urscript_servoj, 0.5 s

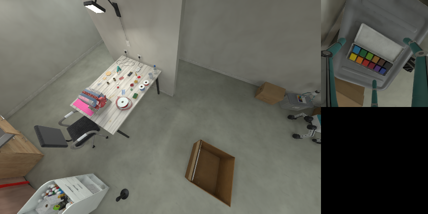R joints 64 4 -91 79 43 -79 -96, 538 125 313, 0 0 -100, -100 7 0, 175, tips 0 -96 200, 83 48 200, -83 48 200. Torso joints 102. Base. Camera -1266 2497 2297, 42 16 -89, 26 -96 -5
servoj([1.1219, 0.0749, -1.5824, 1.3851, 0.7574, -1.3745, -1.6739])
rq_move(0)
set_thumb([0.000, -0.096, 0.200])
set_index([0.083, 0.048, 0.200])
set_middle([-0.083, 0.048, 0.200])
set_torso([0.102])
set_base([0.000, 0.000, 0.0000])

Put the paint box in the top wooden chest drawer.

servoj([1.0898, 0.0352, -1.6107, 1.2554, 0.7374, -1.2784, -1.7163])
